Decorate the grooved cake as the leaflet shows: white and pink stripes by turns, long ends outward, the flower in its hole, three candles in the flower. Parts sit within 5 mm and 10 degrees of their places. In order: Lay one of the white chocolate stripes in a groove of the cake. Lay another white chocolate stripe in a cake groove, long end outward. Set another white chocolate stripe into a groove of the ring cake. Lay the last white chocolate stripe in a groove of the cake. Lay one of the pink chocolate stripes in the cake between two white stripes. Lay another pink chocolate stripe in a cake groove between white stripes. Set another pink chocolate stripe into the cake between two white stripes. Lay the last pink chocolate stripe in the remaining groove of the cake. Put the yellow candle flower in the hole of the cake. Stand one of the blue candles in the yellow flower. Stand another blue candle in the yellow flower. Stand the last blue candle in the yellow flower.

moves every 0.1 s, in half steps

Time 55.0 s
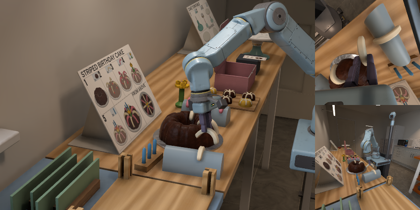C521 R544665631518597485435500424016e596582681

R487496520508448512497
R486494518505448509500
R486496518501446504497
R489498520499446498500
R489496520500448494500
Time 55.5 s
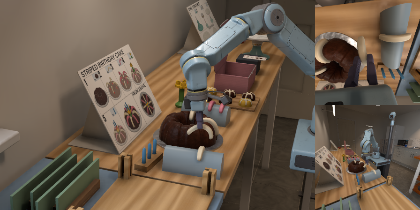C521 R540664637515599498485500401016e594583682

R491494519501448487500
R491496519502448483500
R491496521503448481500
R493496519506450478500
R491496519508452477500
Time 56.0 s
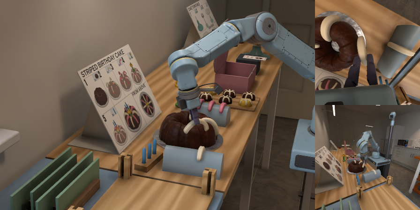C521 R537662642529595511533500406016e588592680

R491498521511452478500
R492496523513452480500
R491496519514452482500
R489496520514452484500
R488496524517450485500
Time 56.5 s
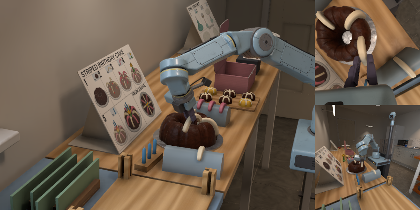C521 R535661648536586537571501430016e585602671

R485496523515450488500
R485498521512450491500
R486498518507456496500
R490498515504464499500
R492500510502476499500
